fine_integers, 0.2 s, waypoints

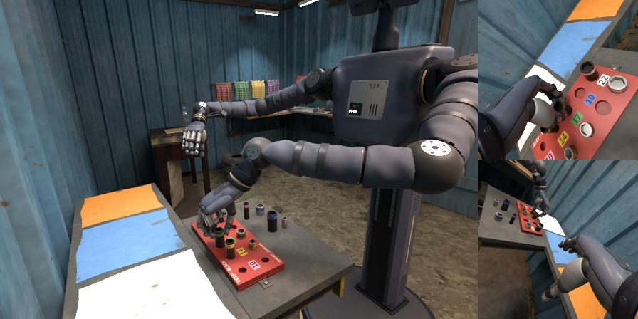R 527 -407 952, 20 28 -94, 53 77 34, 96, tips 15 -12 123, 21 106 124, 4 106 125, -13 107 122, -28 104 102. L 637 -10 858, 0 0 -100, -91 42 0, 16, tips 15 -31 124, 25 -60 126, 6 -63 125, -10 -43 56, -22 -42 51. Base. Camera 850 501 1207, -46 -84 -29, -87 50 -5
52742,-40690,95228,8926,28561,5025,9600,1502,-1206,12306,2109,10567,12423,397,10635,12531,-1253,10673,12161,-2815,10439,10221,63680,-1000,85805,16853,-26463,-31,1586,1497,-3064,12436,2469,-5972,12563,594,-6326,12538,-994,-4322,5575,-2193,-4170,5050,0,0,0

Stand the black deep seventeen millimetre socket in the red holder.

52731,-40693,95236,8926,28559,5024,9600,1492,-1200,12307,2112,10562,12425,393,10631,12533,-1256,10666,12164,-2816,10434,10224,63630,-938,85784,16857,-26465,-27,1705,1497,-2863,12436,2469,-6072,12563,594,-6426,12538,-1006,-4345,5564,-2139,-4130,5081,-2,0,5
